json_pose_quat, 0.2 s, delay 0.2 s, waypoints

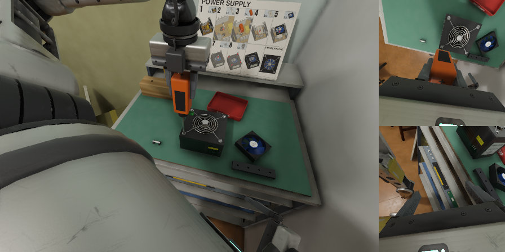R 230 -13 29, 16 76 -63, 86 21 47, 110. L 299 273 274, -1 0 -100, 50 -87 0, 42. Base. Head 44 51. Camera 93 52 508, 46 44 -78, 69 -72 0
{"right": {"position": [0.230, -0.013, 0.029], "rotation": [0.149, -0.484, -0.762, -0.403], "gripper": 0.110}, "left": {"position": [0.299, 0.273, 0.274], "rotation": [0.001, -0.966, -0.258, 0.003], "gripper": 0.042}, "base": [0.000, 0.000, 0.000], "head": [0.766, 0.889]}

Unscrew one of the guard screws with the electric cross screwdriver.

{"right": {"position": [0.231, -0.012, 0.029], "rotation": [0.150, -0.485, -0.764, -0.400]}, "left": {"position": [0.301, 0.274, 0.266], "rotation": [-0.001, -0.966, -0.259, 0.003], "gripper": 0.032}, "head": [0.764, 0.888]}
